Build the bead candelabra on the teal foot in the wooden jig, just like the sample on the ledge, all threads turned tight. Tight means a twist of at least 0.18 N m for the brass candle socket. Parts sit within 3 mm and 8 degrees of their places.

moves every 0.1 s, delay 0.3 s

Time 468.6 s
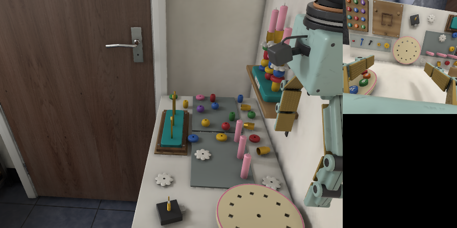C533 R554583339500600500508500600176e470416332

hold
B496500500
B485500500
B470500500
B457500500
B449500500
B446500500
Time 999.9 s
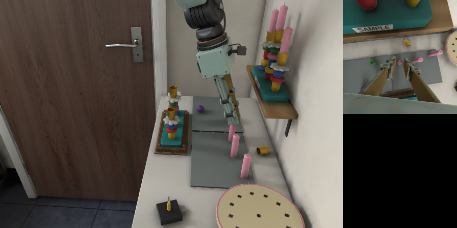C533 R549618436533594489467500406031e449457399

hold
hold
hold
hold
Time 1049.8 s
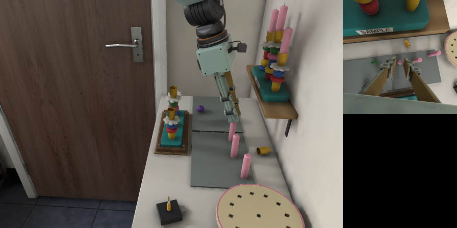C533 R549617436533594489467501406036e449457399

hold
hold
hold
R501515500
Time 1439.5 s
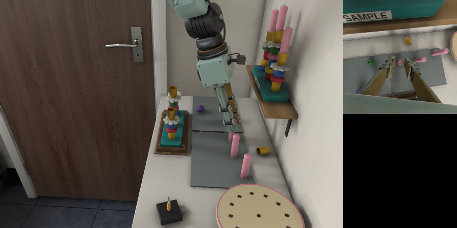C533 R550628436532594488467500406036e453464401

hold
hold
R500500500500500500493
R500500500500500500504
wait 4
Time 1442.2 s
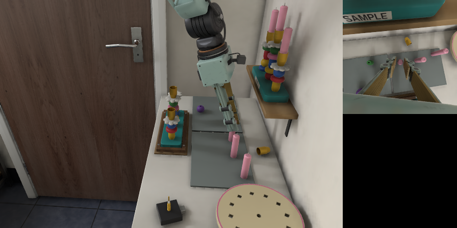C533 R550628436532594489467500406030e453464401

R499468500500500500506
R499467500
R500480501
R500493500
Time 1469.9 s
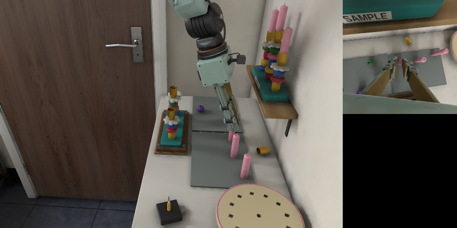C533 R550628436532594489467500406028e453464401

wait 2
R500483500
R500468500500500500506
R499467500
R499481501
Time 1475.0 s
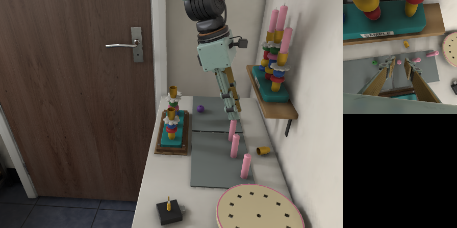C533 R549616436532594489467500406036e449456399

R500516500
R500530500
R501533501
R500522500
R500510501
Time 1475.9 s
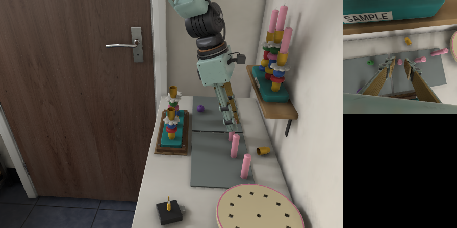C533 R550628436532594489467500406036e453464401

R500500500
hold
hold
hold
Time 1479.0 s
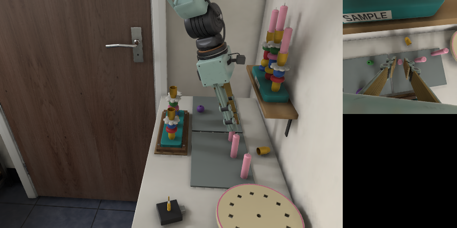C533 R549628436532594489467500406030e453464401

R499467500
R500481501
R500493500
hold
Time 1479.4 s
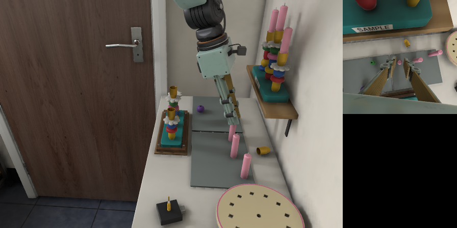C533 R549618436533594489467501406036e449457399

hold
hold
hold
hold
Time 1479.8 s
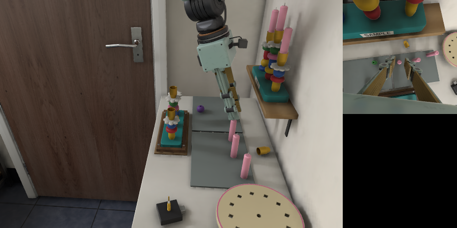C533 R549616436532594489467500406036e449456399

R500515500
R500529500
R501532501
R500522500
R500510500
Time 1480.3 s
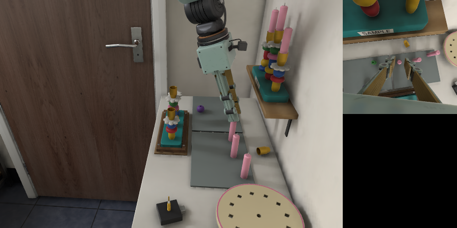C533 R549624436532594488467500406036e451460400

hold
hold
R500500500500500500478
hold
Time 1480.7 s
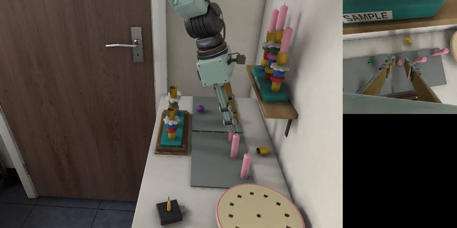C533 R549628436532594488467500406036e453464401

hold
hold
hold
hold
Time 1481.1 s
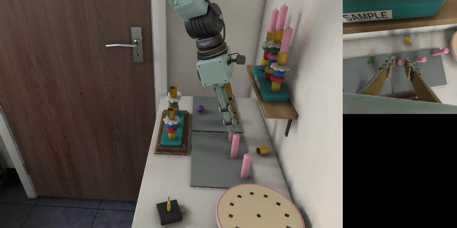C533 R550628436532594488467500406019e453464401

hold
R500500500500500500493
R500500500500500500504
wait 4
R500491500
R500484500
R499490500
R500504500
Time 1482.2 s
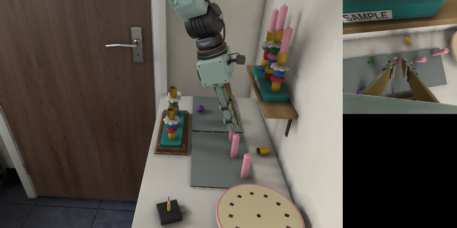C533 R550628436532594488467500406018e452463401

R501511500
R500509500
R500506500
R500503500
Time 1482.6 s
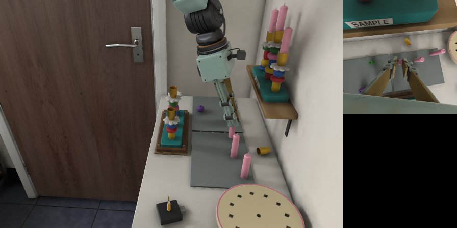C533 R549626436532594488467500406018e452463401

hold
hold
R500500500500500500511
hold
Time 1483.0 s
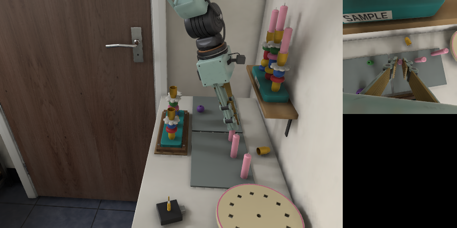C533 R549628436532594488467500406018e453464401

hold
hold
hold
hold
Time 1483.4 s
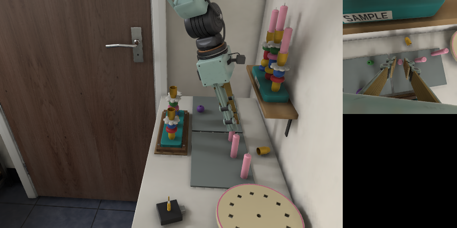C533 R550628436532594488467500406030e453464401

hold
hold
hold
hold
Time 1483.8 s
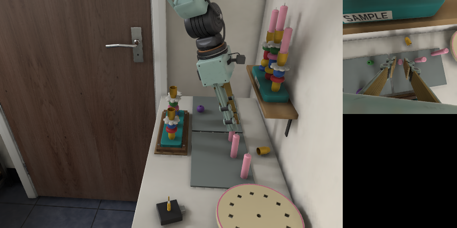C533 R550628436532594488467500406030e453464401

hold
R500483500
R500468500500500500506
R499467500
R500481500
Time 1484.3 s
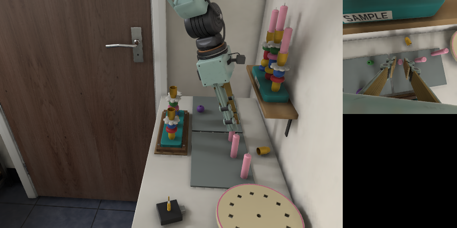C533 R550626436533594488467500406030e452462401

R500493499
hold
hold
hold
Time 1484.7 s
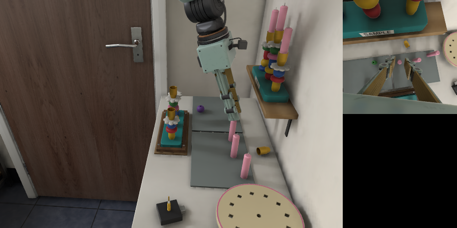C533 R549616436532594489467500406036e449456399

hold
hold
R500515501
R500530501
R501533501
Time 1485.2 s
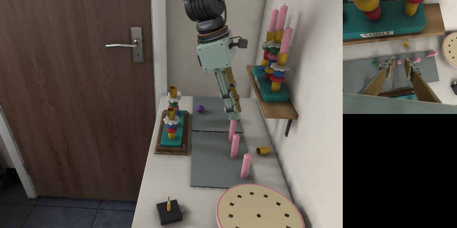C533 R549616436532594488467500406036e449456399

R500522500
R500509500
hold
hold
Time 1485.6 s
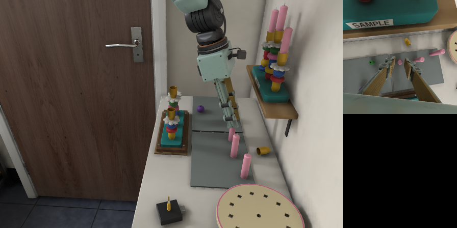C533 R550626436532594488467499406036e452463401

R500500500501500500478
hold
hold
hold
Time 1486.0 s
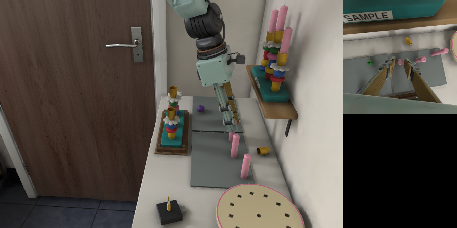C533 R550628436532594489467500406035e453464401

hold
hold
R500500500500500500493
R500500500500500500504
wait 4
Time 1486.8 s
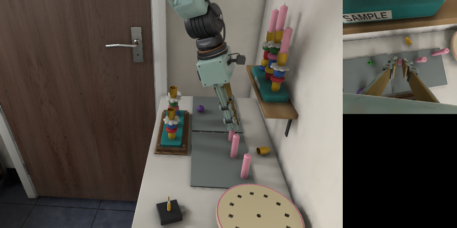C533 R550628436532594489467501406019e453464401

R500491500
R500484500
R499489499
R500504499
R501512500
R500510500
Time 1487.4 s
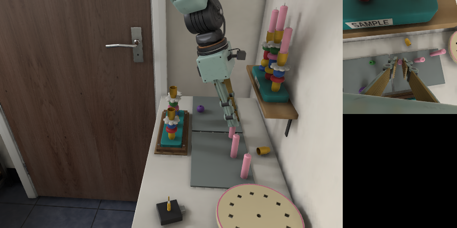C533 R549624436532594489467501406019e451461400

R500506500
hold
hold
hold
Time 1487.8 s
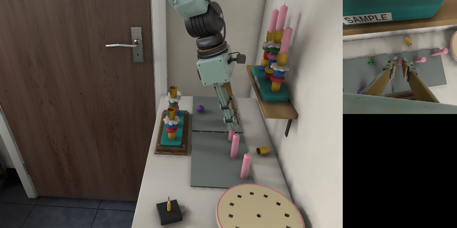C533 R550628436532594489467500406019e453464401

R500500500500500500511
hold
hold
hold
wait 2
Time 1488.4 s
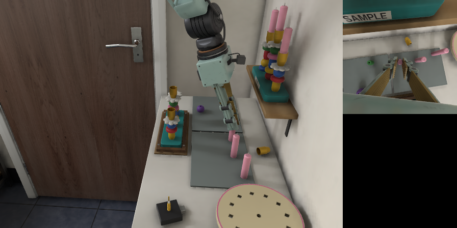C533 R550628436532594489467501406023e453464401

hold
hold
R500483500
R500467500500500500506
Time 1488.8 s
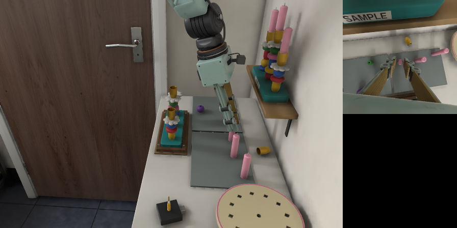C533 R550628436532594489467501406030e453464401

R499466500
R499481500
R500494500499500501500
hold
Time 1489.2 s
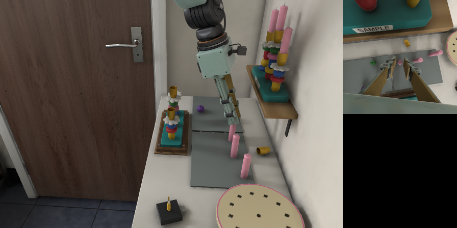C533 R549617436533594489467501406036e449457399

R500500500
R500500500
hold
hold
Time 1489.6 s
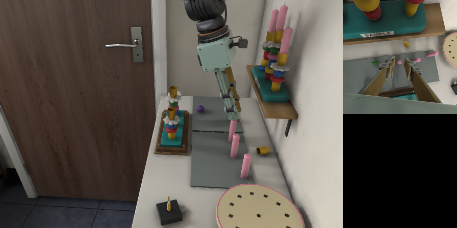C533 R549616436532594489467500406036e449456399

hold
hold
R500515500
R501530500
R501533500
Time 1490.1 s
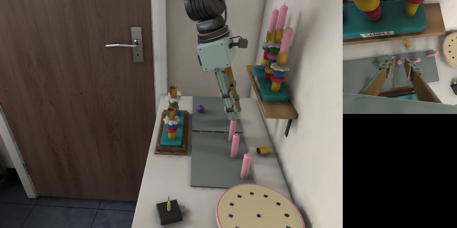C533 R549616436532594489467500406036e449456399

R500523499
R500510500
hold
hold
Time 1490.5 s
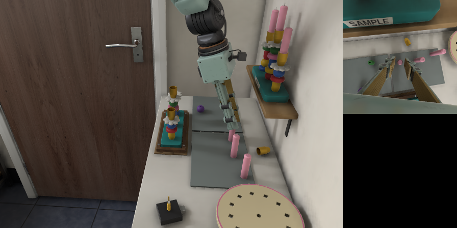C533 R550627436532594488467500406036e453463401

R499499500500500500478
hold
hold
hold
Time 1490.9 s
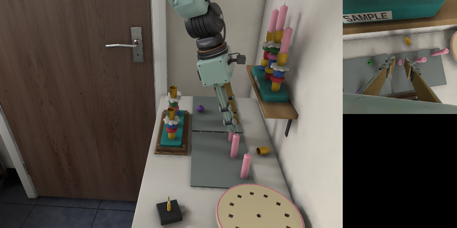C533 R550628436532594489467500406036e453464401

hold
hold
hold
R500500500500500500493
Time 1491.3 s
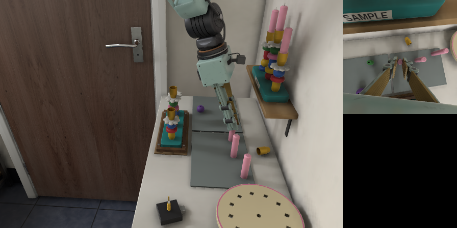C533 R549628436532594488467500406018e453464401

R500500500500500500504
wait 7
R500491500
R500484500
R499490500
R500504500
R501511500
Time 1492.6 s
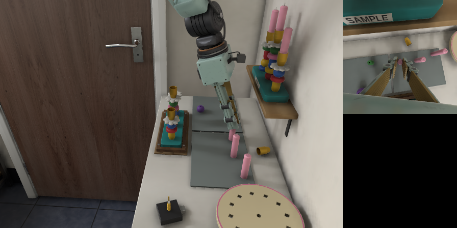C533 R549624436532594489467500406018e452462401

R501510500
R500506500
hold
hold
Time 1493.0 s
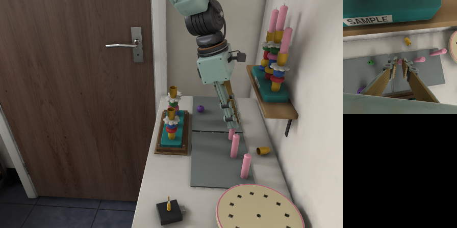C533 R549627436532594488467500406018e453463401

hold
R500501500500500500511
hold
hold
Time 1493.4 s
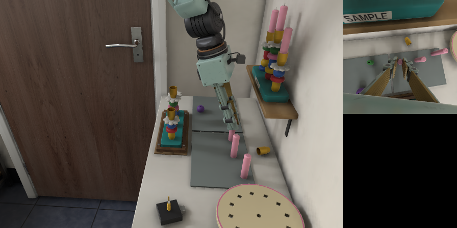C533 R549628436532594488467500406018e453464401

hold
hold
hold
hold
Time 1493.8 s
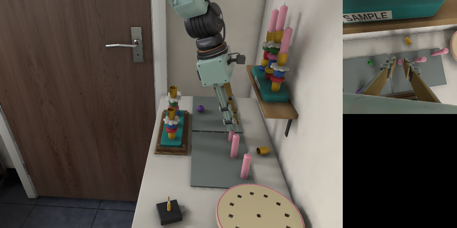C533 R549628436532594489467500406030e453464401

hold
hold
hold
hold
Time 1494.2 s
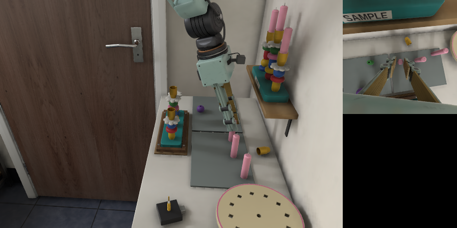C533 R549628436532594489467500406030e453464401

hold
R500483500
R500468500500500500506
R499467500
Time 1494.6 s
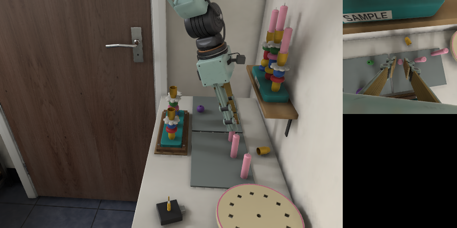C533 R549628436532594489467500406030e453464401

R501481500
R501493500
hold
hold
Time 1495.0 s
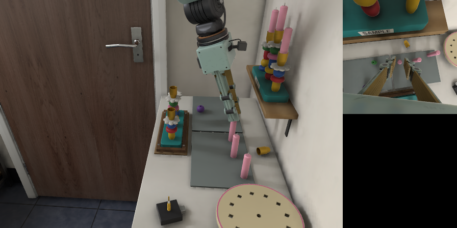C533 R549617436532594489467500406036e449457399

hold
hold
hold
R500515499
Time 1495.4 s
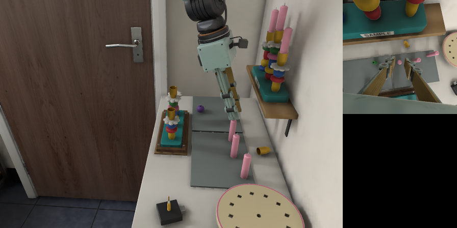C533 R549616436532594489467500406036e449457399

R500530499
R500533500
R499522500
R500509500
R500505500
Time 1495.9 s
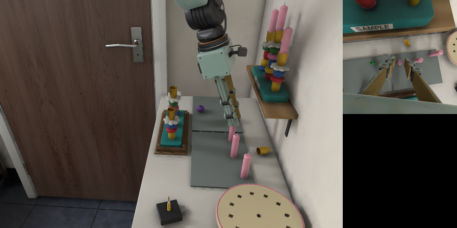C533 R550626436532594488467499406036e452462401

hold
R500500500500500500478
R500500500
hold
